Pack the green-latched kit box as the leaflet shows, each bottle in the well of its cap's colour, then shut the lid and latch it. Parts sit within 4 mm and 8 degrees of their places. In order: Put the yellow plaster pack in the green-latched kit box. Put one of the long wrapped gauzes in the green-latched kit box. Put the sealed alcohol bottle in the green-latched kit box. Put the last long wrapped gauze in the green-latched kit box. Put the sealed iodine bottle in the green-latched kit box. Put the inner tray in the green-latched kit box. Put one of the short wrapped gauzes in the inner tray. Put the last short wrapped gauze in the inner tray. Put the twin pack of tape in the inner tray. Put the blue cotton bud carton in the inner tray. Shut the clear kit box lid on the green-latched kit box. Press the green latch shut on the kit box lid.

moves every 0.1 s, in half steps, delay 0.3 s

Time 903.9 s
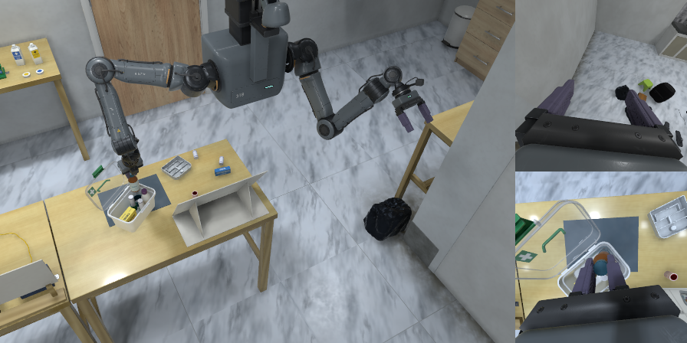C548 R370862574480594527581500559024e364732586 L662764554546550427415500447094e590811604

R500560500
R500552500
R500536500
R498518500
hold
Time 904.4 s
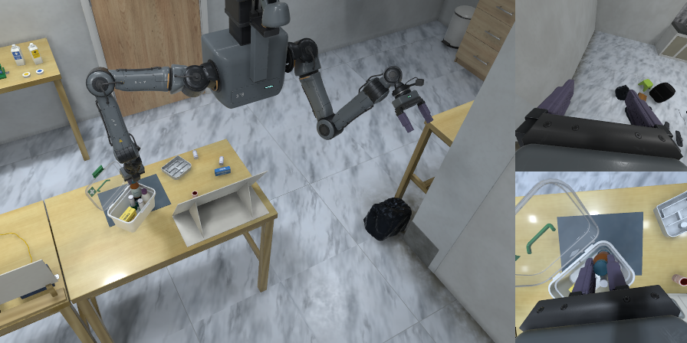C548 R370876574480594528581500559024e365741575 L662764554546550427415500447094e590811604

hold
R500500500
R500504500
R498506500
R498508500
R500508500
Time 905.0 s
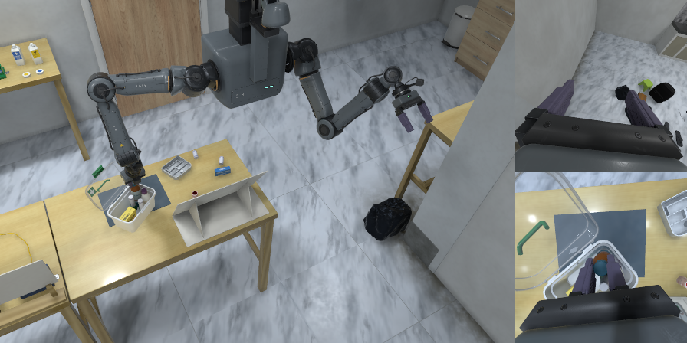C548 R370878574480594527581500559024e365742573 L662764554546550427415500447094e590811604

R500508500
R500508500
R500510500
R500510500
R500508500
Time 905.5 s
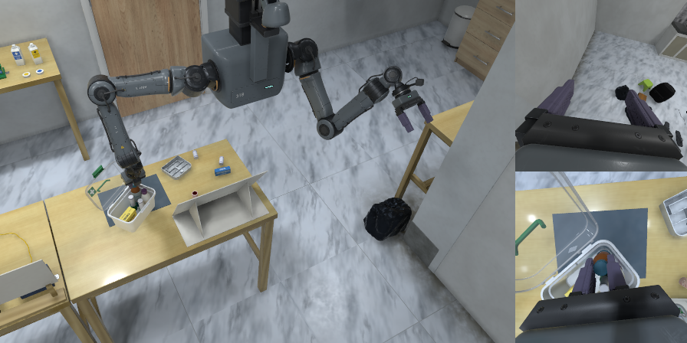C548 R370881574480594527581500559024e366744571 L662764554546550427415500447094e590811604

R500508500
R500510500
R500510500
R500508500
R500508500
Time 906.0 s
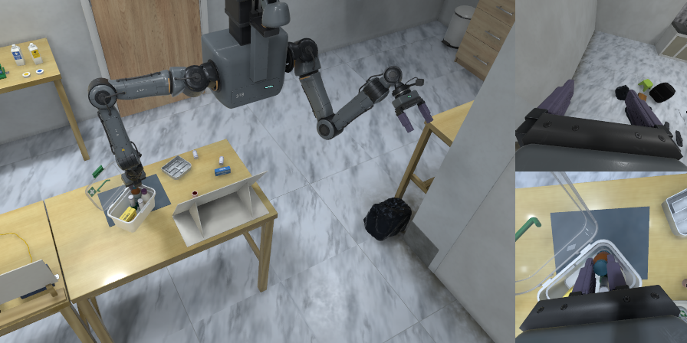C548 R370884574480594528581500559024e367746568 L662764554546550427415500447094e590811604

R500510500
R500510500
R500508500
R500508500
hold
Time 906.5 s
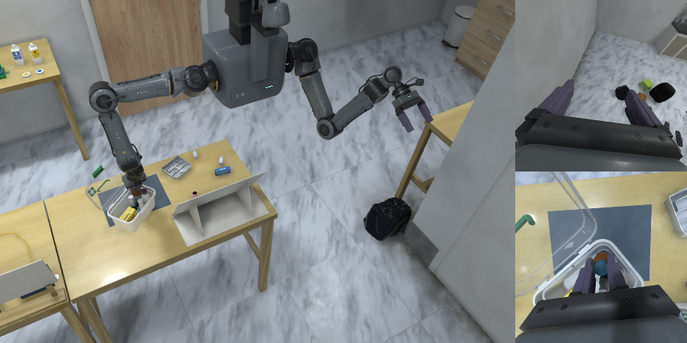C548 R370886574480594528581500559024e367748566 L662764554546550427415500447094e590811604

hold
R500502498498500500510
R500502498498500500508
hold
hold
